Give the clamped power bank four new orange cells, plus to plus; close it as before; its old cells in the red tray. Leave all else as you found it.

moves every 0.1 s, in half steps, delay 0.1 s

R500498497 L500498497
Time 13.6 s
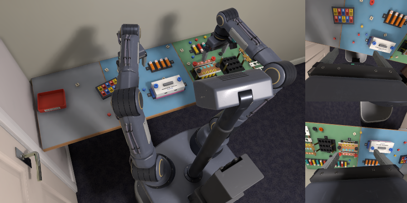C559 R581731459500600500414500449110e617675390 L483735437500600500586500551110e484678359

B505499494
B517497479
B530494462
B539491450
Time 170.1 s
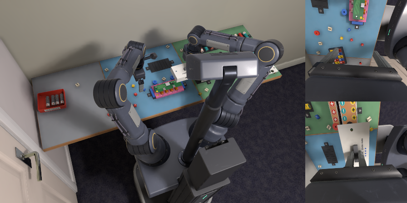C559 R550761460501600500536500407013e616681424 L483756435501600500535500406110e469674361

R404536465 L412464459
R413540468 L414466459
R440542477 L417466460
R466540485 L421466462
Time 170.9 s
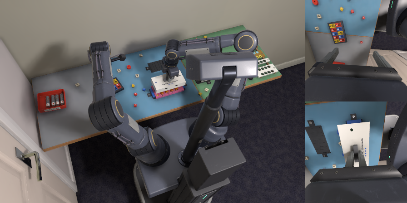C559 R529773453500600500536500407013e602687441 L453744422501600500535500406110e469674346

hold
hold
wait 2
R503498500 L504498499
R506498501 L506498501
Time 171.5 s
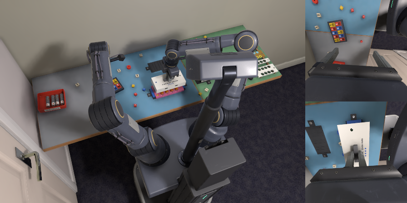C559 R529773453500600500536500407013e602687440 L453744421500600500535500406110e469674345

hold
hold
L502500499
hold
R500506497
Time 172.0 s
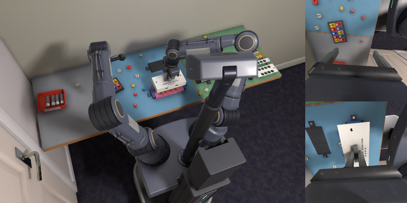C559 R530773453500600500536500407013e602687440 L454744422500600500535500406110e469674346

R500520497
R502530499
R502532499
R502528499
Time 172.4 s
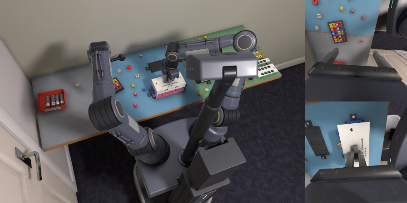C559 R530778453500600500536500407013e601688442 L454744422500600500535500406110e469674346

R502524499
R500518497e498512514
R500512497
R502510499
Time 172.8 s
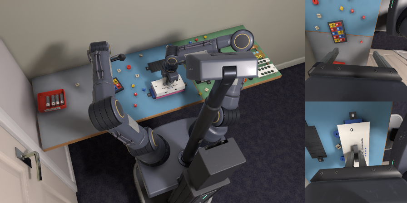C559 R530783453500600500536500407013e600690445 L454744422500600500535500406110e469674346

R502510499
R502506499
hold
hold
R502502499500500500515
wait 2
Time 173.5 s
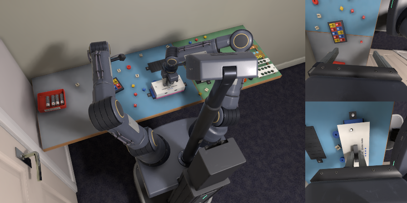C559 R530784453500600500536500407013e599691446 L454744422500600500535500406110e469674346

hold
hold
hold
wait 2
R500482500
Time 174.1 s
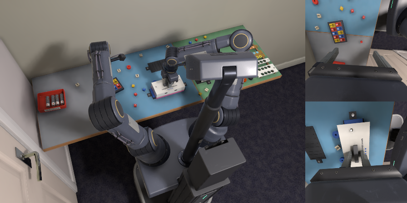C559 R530785453500600500536500407028e599691446 L454744422500600500535500406110e469674346

R498468501500494500500
R485468506500462500500
R471474514500430500508
R466486521500412500500
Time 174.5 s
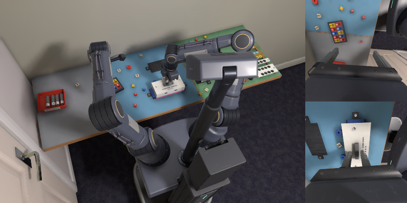C559 R528779454500600500553500415028e599692447 L454744422500600500535500406110e469674346

R464492522498404501500
R463498520500402500500e478544544
R463500520501402502500
R463502520501404502500
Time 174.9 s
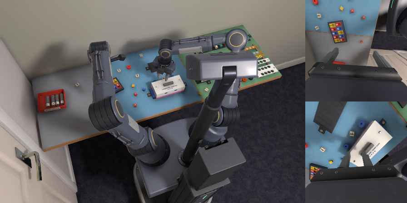C559 R520778459500600500595500470036e594700456 L454744422500600500535500406110e469674346

R464504519500410500500
R471510514500428500500
R482514509500450500500
R492508503501474502500
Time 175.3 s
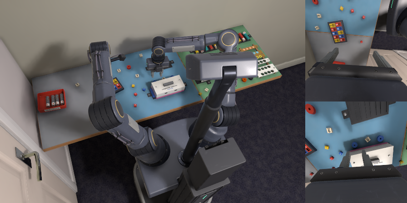C559 R513779463500600499597500525036e590706460 L454744422500600500535500406110e469674346

R498502501
hold
hold
hold
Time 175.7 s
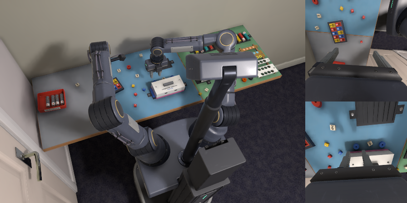C559 R512781464500600500593500536036e589708461 L454744422500600500535500406110e469674346

R502526499500502500500
R502554499e492528516
R502568499500504500500e490536520
R502562499500504500500
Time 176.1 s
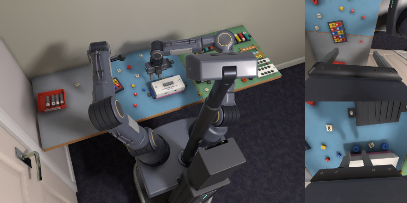C559 R512789464500600500594500535036e588710463 L454744422500600500535500406110e469674346

R503548500
R502534499
R502516499
hold
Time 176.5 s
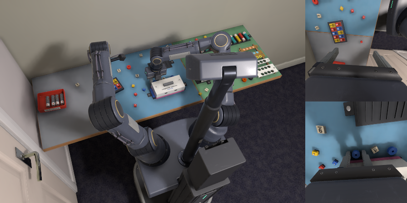C559 R512798464500600500594500533036e587715465 L454744422500600500535500406110e469674346

hold
R502498499500500500475
hold
hold
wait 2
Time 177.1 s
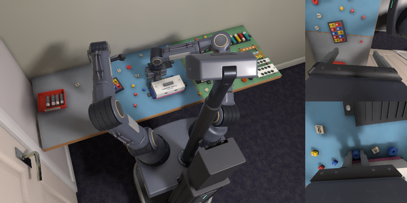C559 R512798464500600500594500533024e586716465 L454744422500600500535500406110e469674346

hold
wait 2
R500472500
R500442500
R500414497
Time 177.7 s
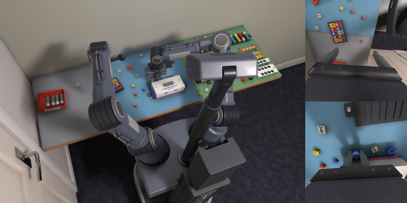C559 R512794464500600500594500533023e587715465 L454744422500600500535500406110e469675346

R502408493500496500500e513466480
R504430472500466500500e512480489
R505466451500434500500e506496498
R507490440500420500500e500504503
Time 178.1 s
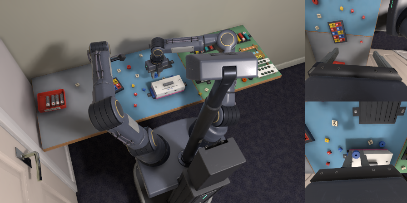C559 R512779460500600500587500549023e589708461 L454744422500600500535500406110e469674346

R505500441500422500500e498510507
R505508454500440500500
R504512469500460500500
R502508483500480500500
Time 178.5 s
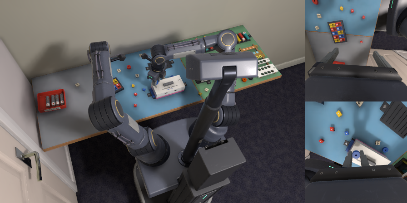C559 R513779449500600500552500585023e589709462 L454744422500600500535500406110e469674346

R501504494500494500500
hold
hold
hold
R502506499
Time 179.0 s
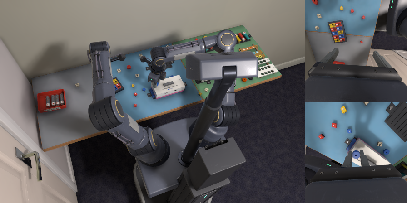C559 R513780448500600500547500588023e589710463 L454744422500600500535500406110e469674346

R502514499
R502516499
R502512499
R502508499
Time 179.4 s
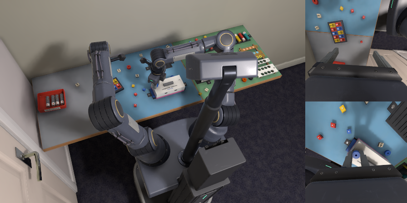C559 R513783448500600500547500588023e589711463 L454744422500600500535500406110e469674346

R502506499498508501500
R502502499500550500500
R502500499500594500500e498476484
R502500499500616500500
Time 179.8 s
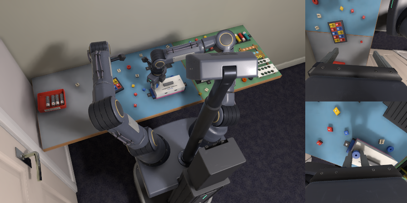C559 R513784448500600500568500574023e588710463 L454744422500600500535500406110e469674346

R502500499500620500500
R502500499500620500500e496468478
R502500499500616500500
R502500499500616500500
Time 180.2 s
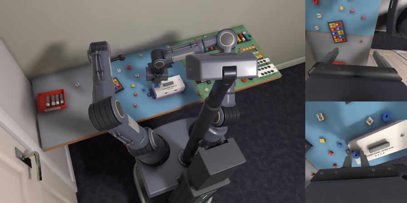C559 R513784448500600500600500494023e587703458 L454744422500600500535500406110e469674346

R503500498500618500500
R503500498500618500500e492474476
R503500498500618500500
R503500498500616500500
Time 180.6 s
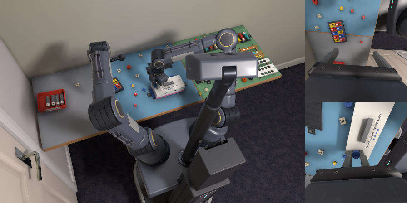C559 R513784448500600500558500419023e586696452 L454744422500600500535500406110e469674346

R503500498500616500500
R503500498500618500500
R503500498500618500500e486480475
R503500498500618500500
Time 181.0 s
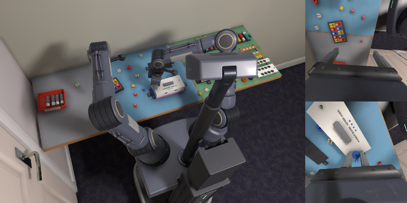C559 R513784448500600500475500403023e583690445 L454744422500600500535500406110e469674346

R503500498500620500500
R502500496499618498500
R502500496499616498500
R502500496500616500500e485488476
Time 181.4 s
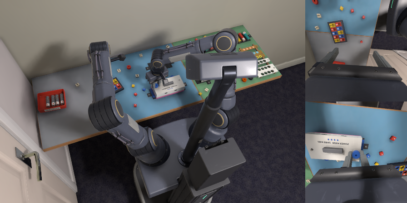C559 R513784448500600500409500459023e580686439 L454744422500600500535500406110e469674346

R500500497500616500500
R500500497499620498500
R500500497500618500500
R500500497500618500500
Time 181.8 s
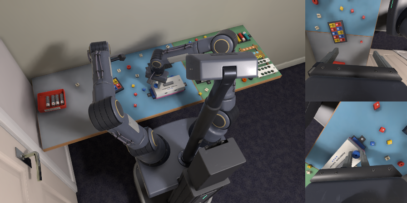C559 R513784448500600500410500544023e577682433 L454744422500600500535500406110e469674346

R500500497500620500500
R502500499500618500500e485492476
R502500499500608500500
R502500499500566500500
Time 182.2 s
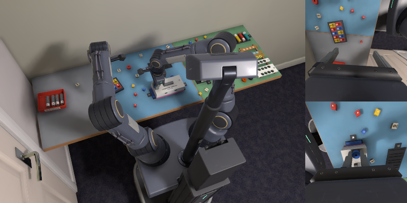C559 R513784448500600500477500597023e573680427 L454744422500600500535500406110e469674346

R502498499500526500500
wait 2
R502498499500500500510
R502498499500500500509
hold
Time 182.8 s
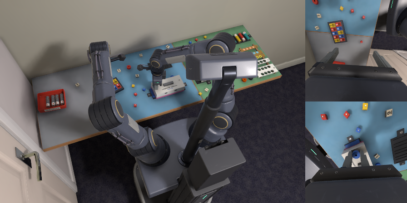C559 R513784448500600500498500600023e572679425 L454744422500600500535500406110e469674346

hold
hold
hold
R502500499
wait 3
R502498499500450500500
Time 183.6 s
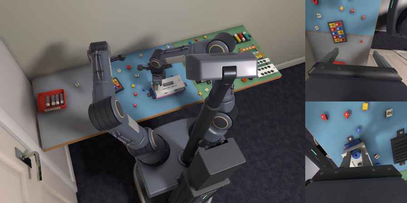C559 R513784448500600500498500600032e572679425 L454744422500600500535500406110e469674346

R503496498500402500500
R502496499500384500500
R502498499498380501500
R502500499498380501500e519516536
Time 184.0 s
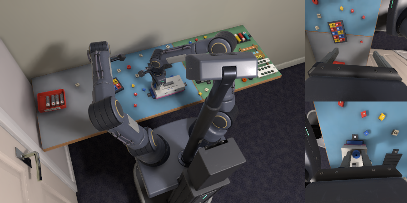C559 R513784448500600500444500583032e574680428 L454744422500600500535500406110e469674346

R502500499500382500500
R502498499500380500500
R502498499500382500500
R502500499500382500500
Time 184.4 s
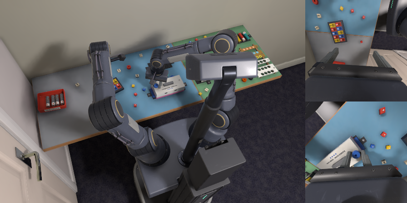C559 R513784448500600500400500508032e578683435 L454744422500600500535500406110e469674346

R502500499500382500500e515520534
R502498499500382500500
R502500499500384500500
R502500499500382500500
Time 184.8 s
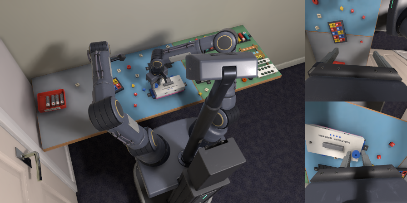C559 R513784448500600500439500421032e582688443 L454744422500600500535500406110e469674346

R502498499500380500500
R502498499500384500500e514528532
R502500499500384500500
R502500499500382500500
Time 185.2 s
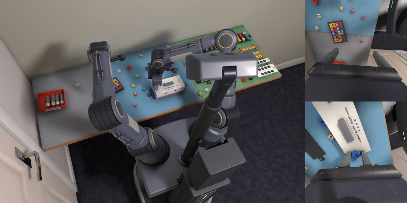C559 R513784448500600500512500401032e584692448 L454744422500600500535500406110e469674346

R502498499500382500500
R502500499500382500500
R502500499500382500500e511534532
R502500499500382500500
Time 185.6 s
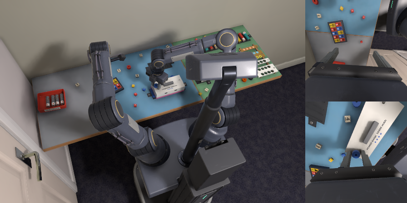C559 R513784448500600500585500447032e586698453 L454744422500600500535500406110e469675346

R502498499498382501500
R502498499498384501500
R502500499500382500500e505538526
R502500499500382500500
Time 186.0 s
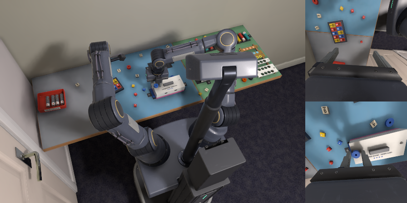C559 R513784448500600499595500531032e588705459 L454744422500600500535500406110e469674346

R502500499500392500478
R502498499501432502500
R500498497501476502500
R502500499500496500500
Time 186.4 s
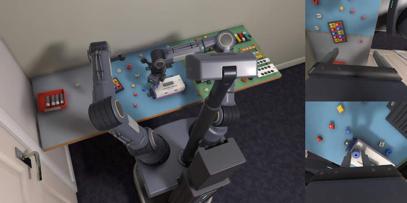C559 R513784448500600500549500587024e589711463 L454744422500600500535500406110e469675346

hold
hold
R502500499500550500500e499490496
R502500499500600500500
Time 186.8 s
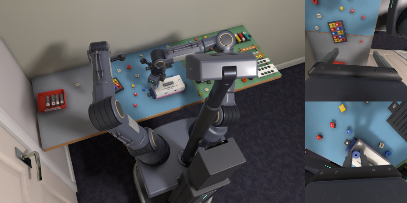C559 R513784448500600500547500588023e589711463 L454744422500600500535500406110e469675346

R502500499500618500500
R502500499500618500500e495468476
R502500499500616500500
R502500499500618500500
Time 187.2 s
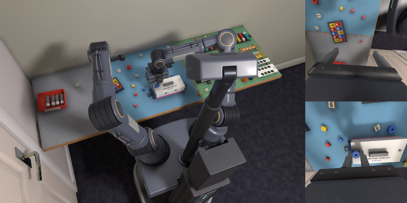C559 R513784448500600500596500527023e588705459 L454744422500600500535500406110e469674346

R502500499500616500500e492470476
R502500499500616500500
R502500499500620500500
R502500499500618500500e489476476
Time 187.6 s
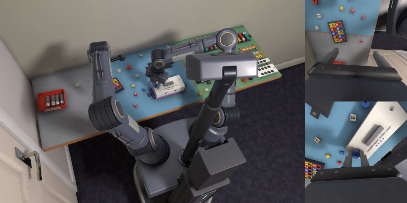C559 R513784448500600500582500443023e586698453 L454744422500600500535500406110e469674346

R502500499500618500500
R502500499500618500500
R502500499500616500500
R502500499500620500500
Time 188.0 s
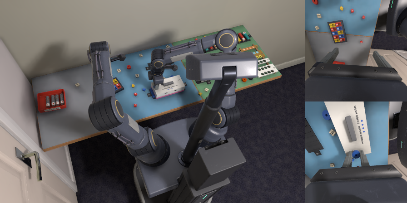C559 R513784448500600500508500400023e584692447 L454744422500600500535500406110e469674346

R502500499500616500500e488482477
R502500499500618500500
R502500499500616500500
R502500499500620500500
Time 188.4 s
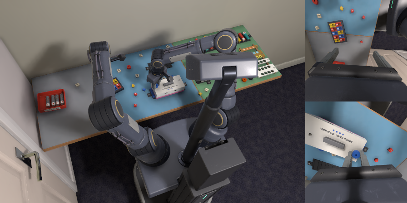C559 R513784448500600500428500431023e581687441 L454744422500600500535500406110e469674346

R502500499500618500500
R502500499500618500500e486488475
R502500499500620500500
R502500499500618500500
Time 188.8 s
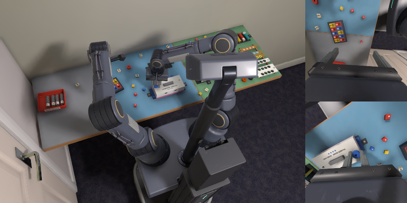C559 R513784448500600500401500513023e578683435 L454744422500600500535500406110e469674346

R502500499500618500500
R502500499500618500500
R502500499500620500500
R502500499500612500510e484492479
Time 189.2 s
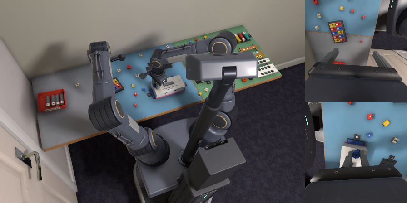C559 R513784448500600500446500584023e574680428 L454744422500600500535500406110e469675346

R502500499500568500509
R502500499500524500500
hold
R502500499500500500500
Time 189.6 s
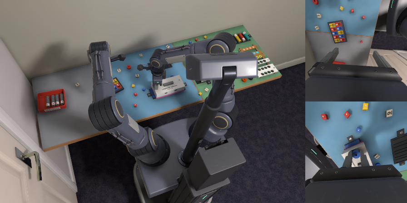C559 R513784448500600500497500600025e572679425 L454744422500600500535500406110e469674346

hold
hold
hold
R502498499500450500500
R503498498500400500500
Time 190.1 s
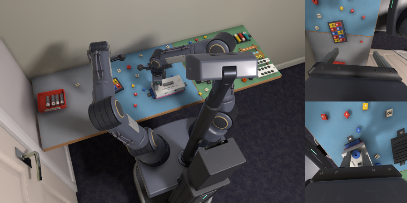C559 R513784448500600500494500600032e572679425 L454744422500600500535500406110e469674346

R502500499500382500500
R502500499500384500500
R502498499500380500500
R502498499500380500500e521516534
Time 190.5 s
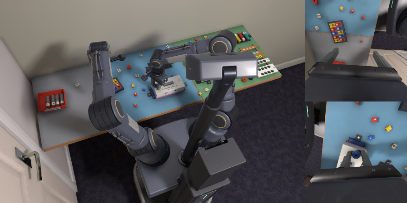C559 R513784448500600500413500550032e576682432 L454744422500600500535500406110e469674346

R502500499498382501500
R502500499498382501500
R502498499500382500500
R502498499500382500500
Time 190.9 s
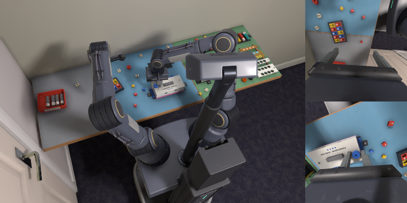C559 R513784448500600500403500475032e579685437 L454744422500600500535500406110e469674346

R502500499500380500500
R502500499500384500500e514522532
R502500499500382500500
R502500499501380502500
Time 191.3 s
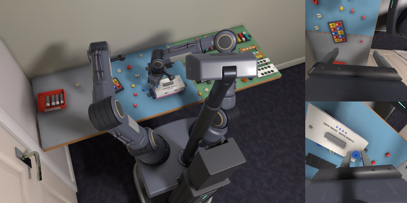C559 R513784448500600500458500409032e582689443 L454744422500600500535500406110e469674346

R502500499500380500500
R502498499500380500500e511528532
R502498499500382500500
R502500499500384500500
